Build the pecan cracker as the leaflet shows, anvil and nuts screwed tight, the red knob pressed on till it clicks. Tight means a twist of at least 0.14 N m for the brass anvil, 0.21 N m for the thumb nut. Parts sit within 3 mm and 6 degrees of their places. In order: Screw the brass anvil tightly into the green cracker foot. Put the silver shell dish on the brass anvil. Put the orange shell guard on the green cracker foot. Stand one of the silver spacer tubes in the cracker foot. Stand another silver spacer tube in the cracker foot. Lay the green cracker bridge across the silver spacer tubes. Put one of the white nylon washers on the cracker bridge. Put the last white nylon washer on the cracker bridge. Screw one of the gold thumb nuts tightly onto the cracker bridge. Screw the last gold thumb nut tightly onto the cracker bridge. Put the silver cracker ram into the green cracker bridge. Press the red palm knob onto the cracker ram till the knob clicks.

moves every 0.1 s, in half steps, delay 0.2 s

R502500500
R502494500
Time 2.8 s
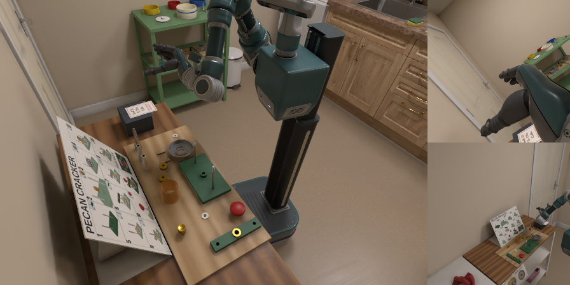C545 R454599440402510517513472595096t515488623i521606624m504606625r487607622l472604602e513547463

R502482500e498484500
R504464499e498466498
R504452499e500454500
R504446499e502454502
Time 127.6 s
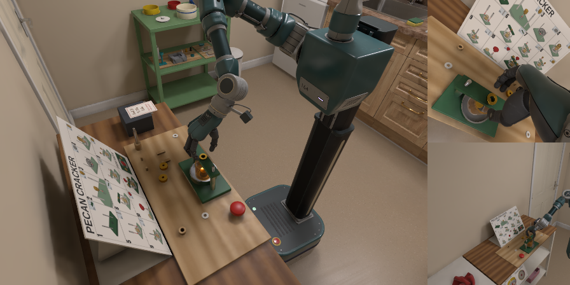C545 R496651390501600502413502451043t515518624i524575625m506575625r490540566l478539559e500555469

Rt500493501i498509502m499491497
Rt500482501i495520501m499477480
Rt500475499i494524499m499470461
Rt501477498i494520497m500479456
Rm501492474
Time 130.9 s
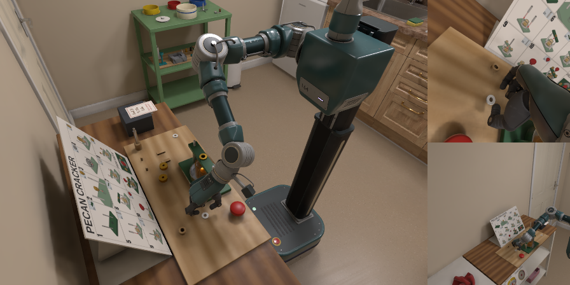C545 R498678353500600500408500461019t517523606i517571608m507544574r490540566l478539559e500591435

R506534499
R504530499
R502516500
R502506500
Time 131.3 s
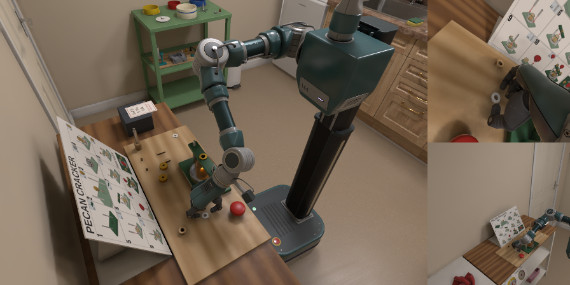C545 R498683353500600501407500462019t517523606i517571608m507544574r490540566l478539559e500594433

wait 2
Rt500503500i500497500
Rt500505500i500495500
hold
Ri500495500
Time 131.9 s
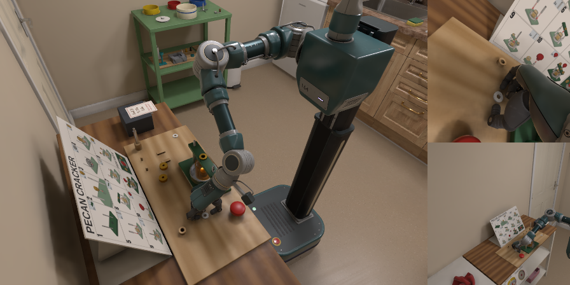C545 R498685353500600501407500462018t517524606i517570608m507544574r490540566l478539559e501596433

Ri500495500
Rt501501500i501495500
Rt501502500i501495500
Rt500503500i500495500
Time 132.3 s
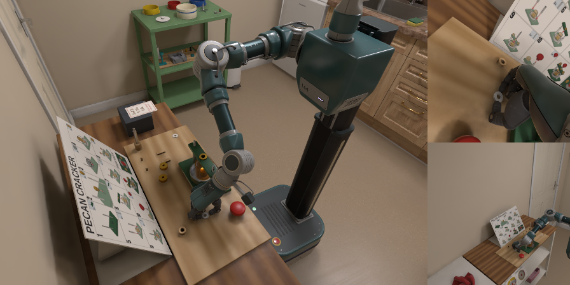C545 R498684353500600501407500462011t517528606i518564608m507544574r490540566l478539559e501596433

Rt500500499i500499499
Rt500503498i501497498m500500499r500500498l501500499
Rt500504498m500500497r500500497l501500497
Ri501496498
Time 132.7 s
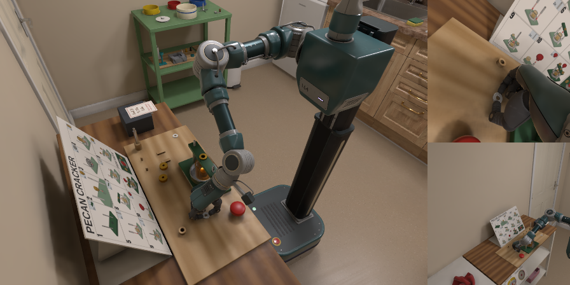C545 R498684353500600501407500462009t518529606i518561608m507544574r490540566l478539559e501596433

Rm500500497r500500497
Rm500500497r500500497l500500498
Rm500500497l500500498
R502498500m500500497r500500497l500500498
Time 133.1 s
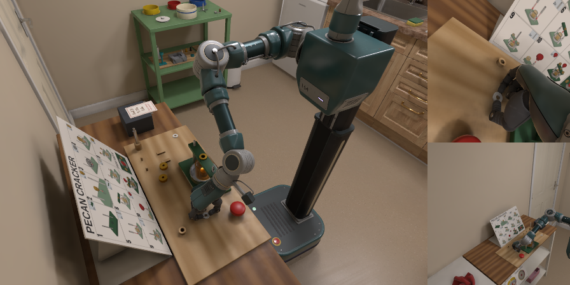C545 R498684353500600501407500462008t518530607i518562608m507544570r490540563l479539557e501596433

R502492500m500500497l500501498
R502484500
R502480498m500501498r500501498l500501498
R504478501
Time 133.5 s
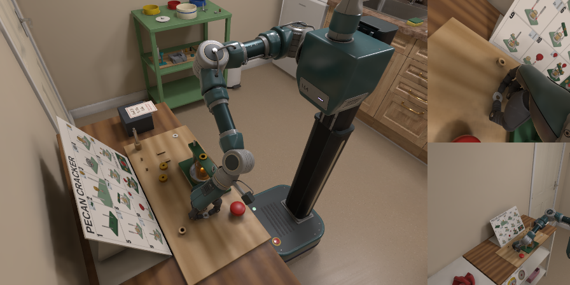C545 R498684353500600501407500462008t518530607i518562608m507544567r490540560l479540554e501595433

R504464501
R504446503500498500500m500500499r500501499
R505432517500496500500
R510422534500496500500
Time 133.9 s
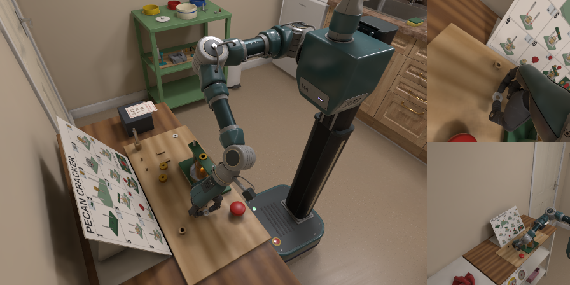C545 R498679353500600501408500462008t518530607i518562608m507545565r490541558l478541552e500592434

R515418550500494500500
R518418556500492500500
R518418560502490500500
R518420558502490498500
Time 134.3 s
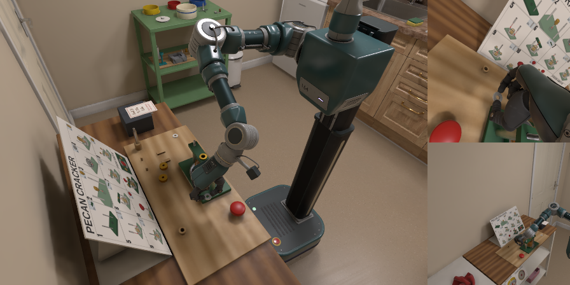C545 R500663359500600500409500459008t518530607i518562608m507545564r490541557l478541552e498581442

R520432558502492498500
R519450552502492500500
R512490533
R506524511
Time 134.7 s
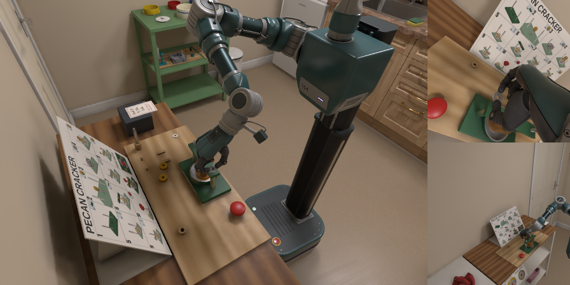C545 R503647372500600501412500453008t518530607i518562608m507545564r490541557l478541552e496570456

R502528498500500498500
hold
hold
hold
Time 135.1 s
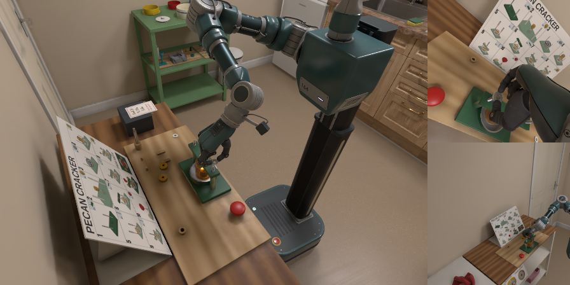C545 R504648376500600501413501451008t518530607i518562608m507545564r490541557l478541552e495570459

hold
R500506500498500500500
R498512502496500499500
R498516502
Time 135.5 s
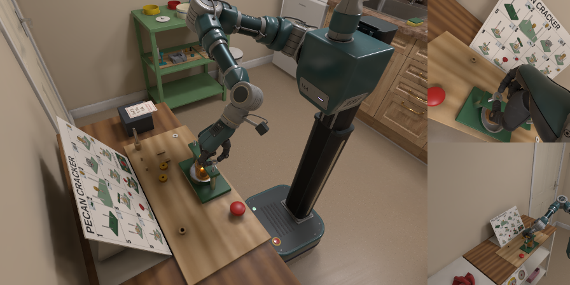C545 R504648376500600501413501451008t518530607i518562608m507545564r490541557l478541552e495570460

R500516500
R502516498
R504516499
R502520498
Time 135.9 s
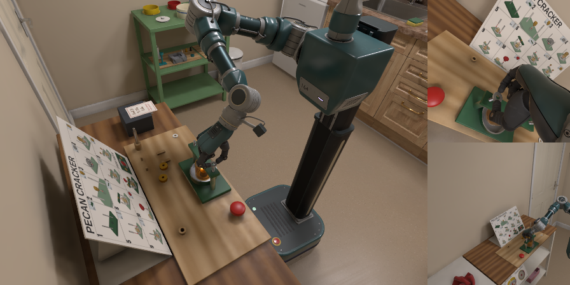C545 R503651376501600499413500451008t518530607i518562608m507545564r490541557l478541552e494572460

R502524498
R502522498
R504516499
R504508501
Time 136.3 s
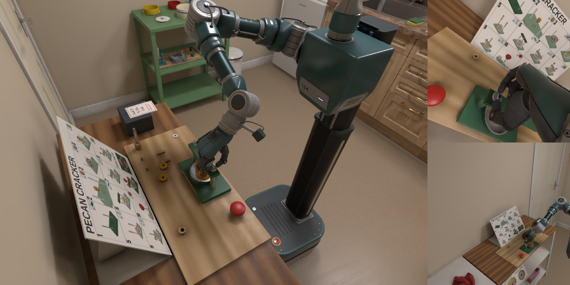C545 R503656376501600499413500451008t518530607i518562608m507545564r490541557l478541552e494575459

hold
R502500500
hold
R502500498t500502498i500496499r500501500
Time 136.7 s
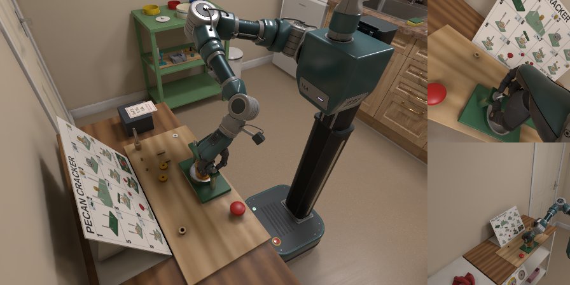C545 R504658376501600499413500451008t518530607i518562608m507545564r490541557l478541552e493576459

Rt500501500i500499500
Rt500499500i500501500r500499500
Rt500498500r500499500
Rt500497500i500503500
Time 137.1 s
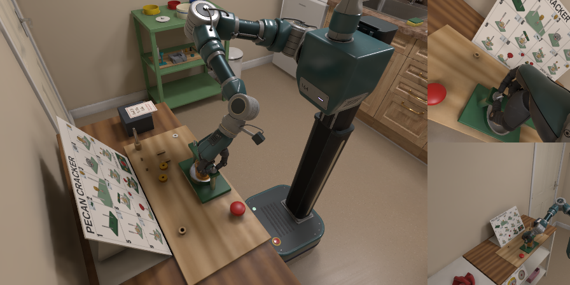C545 R503658376501600499413500451008t518530607i518562608m507545564r490542558l478541552e494576459

Rt499495500i499506500m500499502r500500502l500500502
Rt499494500i499508500m500499505r500500504
Rm500500506r500499503l500499505
Rm500500506
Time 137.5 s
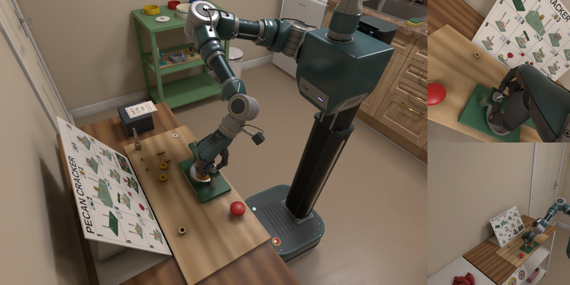C545 R503658376501600499413500451014t517526607i518566608m507544565r490541559l478541553e494576459

Rm500500505r500500502l500500503
Rr500500502l500500502
hold
Rr500500502
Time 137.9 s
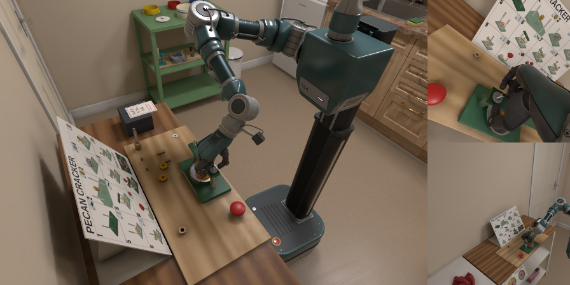C545 R503658376501600499413500451020t517522607i517571608m507543573r491540562l478540558e494576459

hold
Rr500500502l501499501
R502496498r500500502
R502474498
R502450502
R492440519e506460534
R483450540500504500500
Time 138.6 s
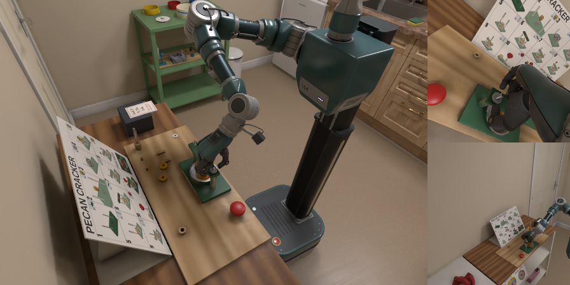C545 R503656376501600499413500451020t517522607i517571608m507544574r491540566l479539560e494575459

R466478563500506500500
R454510583500508500500
R449528592502510500500
R451530593502510500500
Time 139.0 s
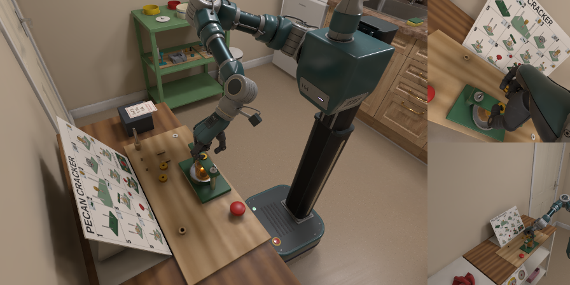C545 R499647384501600499412500453020t517522607i517571608m507544574r491540566l479539560e494569470

R451528591502508500500e509516593
R451528593502508502500
R450526595502510502500
R450528595500510500500
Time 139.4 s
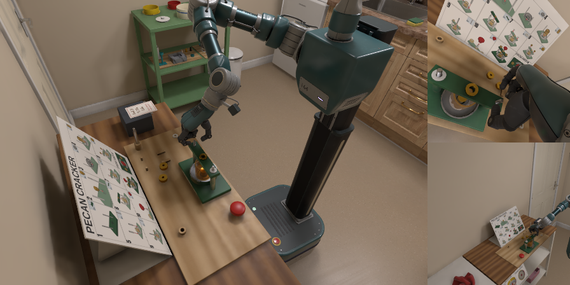C545 R488653403501600499409500459020t517522607i517571608m507544574r491540566l479539560e494573490

R451528593500510500500e529546597
R451528593502510500500e534546592
R451530593502510500500
R453532589502508502500e541544575
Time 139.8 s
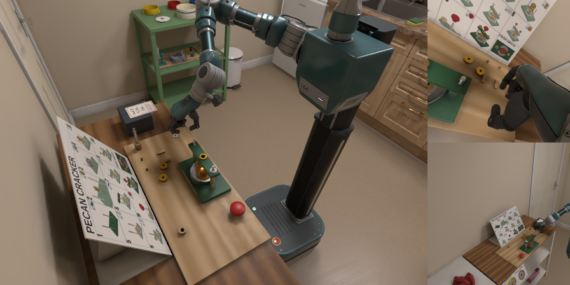C545 R477658423500600499406500465020t517522607i517571608m507544574r491540566l479539560e499580510

R463548570502506502500
R475566548
R488568522500502500500
R499556506
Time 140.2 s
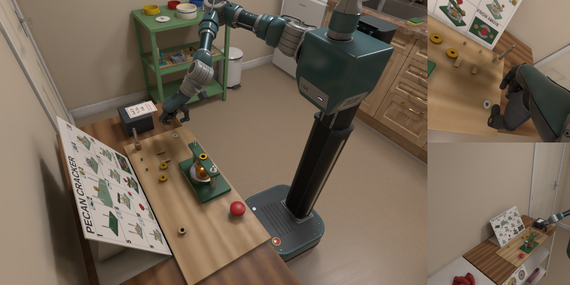C545 R467666440500600500404500471020t517522607i517571608m507544574r491540566l479539560e507588524

R504532499
hold
hold
R502498498
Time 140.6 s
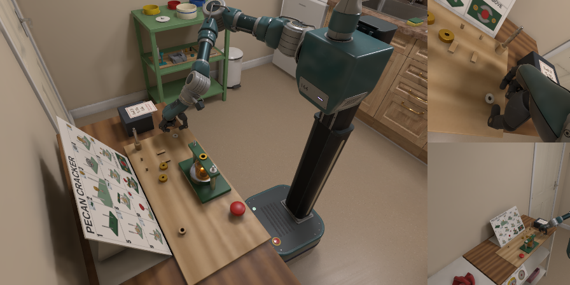C545 R466678443500600500404500472020t517522607i517571608m507544574r491540566l479539560e506593524

hold
hold
hold
R502498498
hold
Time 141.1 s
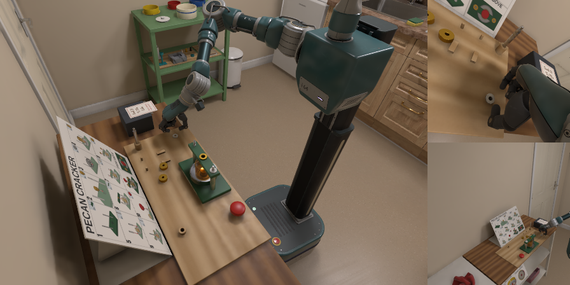C545 R465678443500600500404500472020t517522607i517571608m507544574r491540566l479539560e506593524

hold
R503512492
R506524491502502502500
R505530493
R505526497
R504516499500500500500
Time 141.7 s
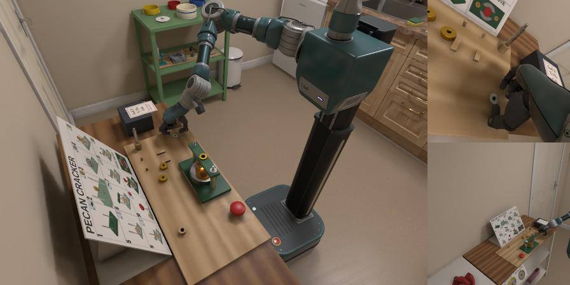C545 R466681442499600500404500472020t517522607i517571608m507544574r491540566l479539560e505594522

hold
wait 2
Rt500505500i500494500
hold
Ri500494500
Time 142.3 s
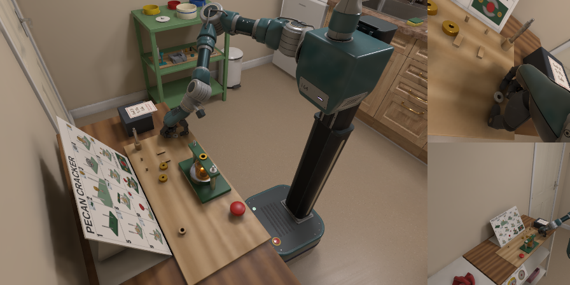C545 R466684442500600500404500473020t517522607i517571608m507544574r491540566l479539560e504596521

Rt501502499i501494499
Rt501502500i501494500
Ri501495500
Rt500503500i500495500
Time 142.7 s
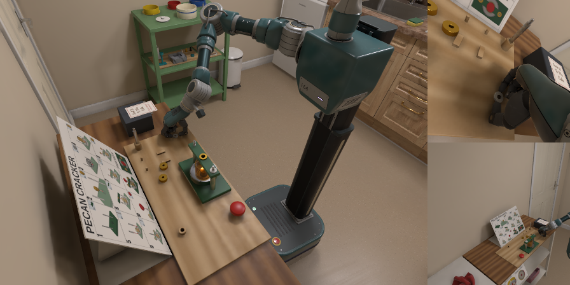C545 R466684442500600500404500473012t517527607i518564608m507544574r491540566l479539560e504596521

Rt500500499i500499499
Rt500503498i501497498m500500499r499500498l500500498
R502500500i501496497m500500497r500500497
Rt500504498i501495497l501500497
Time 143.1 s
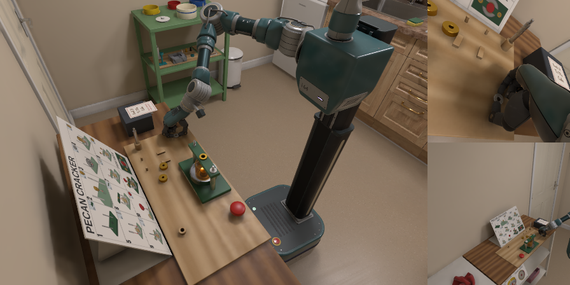C545 R466684442500600500404500473009t518528607i518560609m507544574r491540566l479539560e504596521

Ri501494498m500500497r500500497
Rm500500497r500500497l501501497
Rm500500497
Rm500500497r500500497l500500498
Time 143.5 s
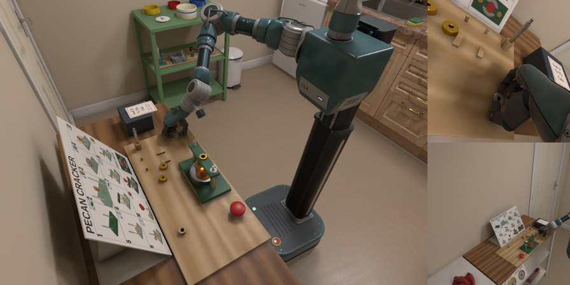C545 R466684442500600500404500473008t518529607i518561609m507544570r490540562l479539556e504596521

R502496498m500500497l500500498
R502488498
R502482498m500501498r499501499l500501499
R502478498
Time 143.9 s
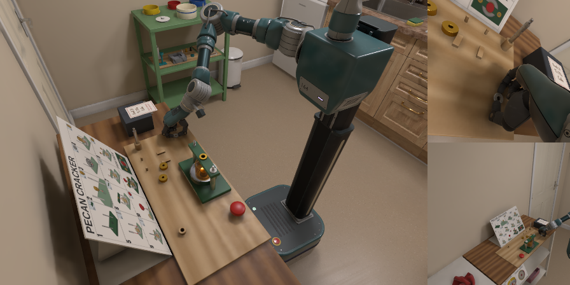C545 R466684442500600500404500473008t518530607i519561609m507544567r491540559l479539554e504596521

R502470498
R505452497r500501499l500501499
R511438482500498500500e505474507
R526432460500492500500e494470487
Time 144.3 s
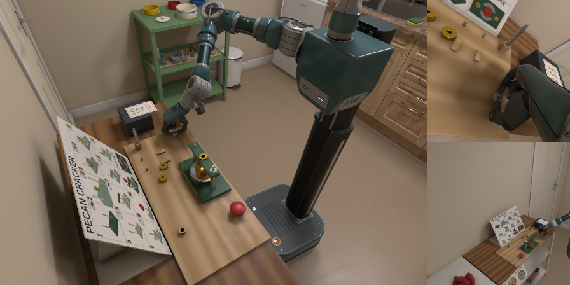C545 R466680442500600500404500473008t518530607i519561609m507545565r490541558l479540553e505594522

R538432438500488500500e485468473
R544434425500488500500e477468457
R545436419500486500500
R545436419502486500500
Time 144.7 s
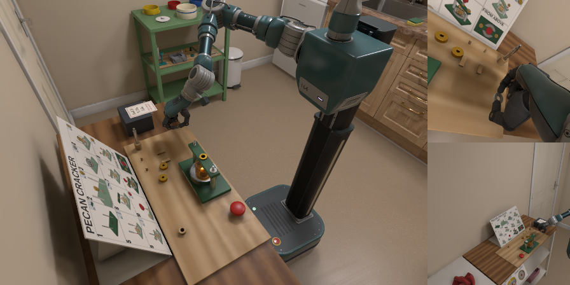C545 R470666435499600500405499468008t518530607i519561609m507545565r490541557l478541552e504588520

R547436419502486500500
R549438420500486500500
R547444421500486500500
R545452423500486500500e486464434
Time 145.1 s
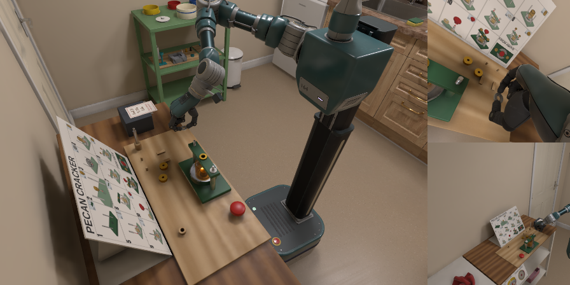C545 R479653418499600501409499459008t518530607i519561609m507545565r490541557l478541552e498581508

R535478439500490500500
R520516467498494500500
R508534491
R502522500
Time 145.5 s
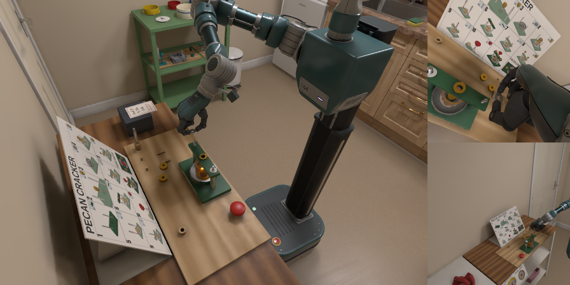C545 R488644403499600501413499451008t518530607i519561609m507545565r490541557l478541552e495574495

R502506500500500500500
R504500499
hold
hold
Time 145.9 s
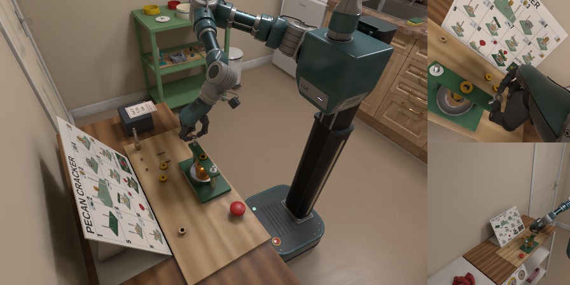C545 R488649402499600500413499450008t518530607i519561609m507545565r490541557l478541552e494577494

R502502502501500504500
R501508504503500507500
R502514502
R502516500
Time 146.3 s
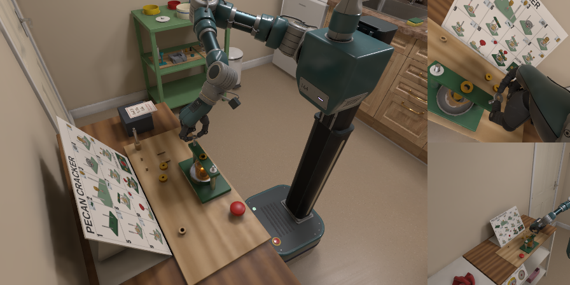C545 R488649403498600501413498450008t518530607i519561609m507545565r490541557l478541552e494577493

R502514498
R502514498
R502520498500500502500
R502526498
